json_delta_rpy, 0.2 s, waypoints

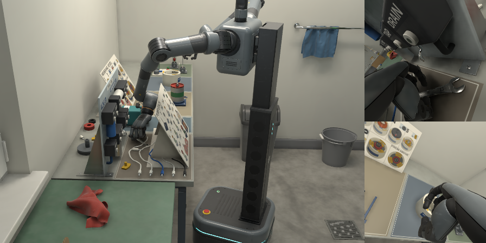R 479 -420 222, 0 0 -100, 100 0 0, 7, tips 17 30 108, 25 63 109, 6 44 75, -13 40 67. L 443 392 6, -8 11 -99, -14 -99 -10, 11, tips 17 -27 108, 26 -66 109, 6 -44 74, -13 -40 67. Base. Camera -447 2035 949, 34 -85 -41, -93 -37 1

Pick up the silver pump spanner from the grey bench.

{"right": {"rotation": {"roll": 0.0, "pitch": 0.0, "yaw": -0.1}, "thumb": {"thumb_x": 0.0, "thumb_y": -0.6, "thumb_z": 0.0}, "index": {"index_x": -0.4, "index_y": 0.3, "index_z": 0.4}, "middle": {"middle_x": 0.0, "middle_y": 0.0, "middle_z": 0.1}, "ring": {"ring_x": -0.1, "ring_y": 0.0, "ring_z": -0.1}}, "left": {"position": {"x": 0.7, "y": 0.4, "z": -0.1}, "rotation": {"roll": 0.8, "pitch": 2.1, "yaw": -4.5}, "thumb": {"thumb_x": 0.1, "thumb_y": 0.2, "thumb_z": 0.1}, "index": {"index_x": -0.5, "index_y": 0.3, "index_z": -0.3}, "middle": {"middle_x": 0.0, "middle_y": 0.0, "middle_z": -0.5}, "ring": {"ring_x": 0.0, "ring_y": 0.0, "ring_z": 0.1}}}
